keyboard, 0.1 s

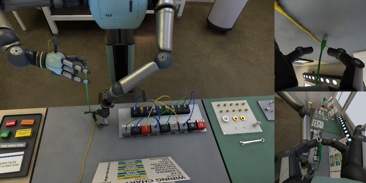R -171 503 457, 96 26 9, 18 -33 -93, 6, tips 0 -14 128, 23 88 141, 0 9 130, -23 78 145. L -200 1001 430, -37 85 -38, 72 0 -70, 32, tips 0 25 129, 23 -103 129, 0 -24 130, -23 -102 129. Base. Camera 1049, 4 83 56, 100 -5 0

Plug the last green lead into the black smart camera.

R> x6 L> d2 f3 s2 e1 l1
